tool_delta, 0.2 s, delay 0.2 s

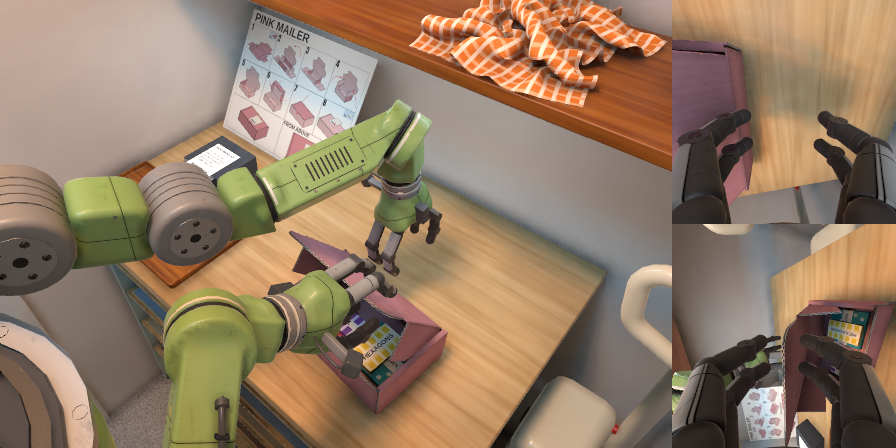R 41 543 396, 63 53 56, -39 85 -36, 35, tips 18 -26 146, 18 25 146, -18 25 147, -18 -25 146. L 118 670 601, 13 99 5, 73 -13 67, 74, tips 18 45 146, 18 -45 147, -18 -45 146, -18 45 147. Base. Camera 1580, 0 71 70, 100 0 0

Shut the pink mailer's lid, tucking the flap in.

R500500500500500500499i500500500m500500499r500499499 L491499503499500500501t500500500i500500500m500500500r500501500 B500500500
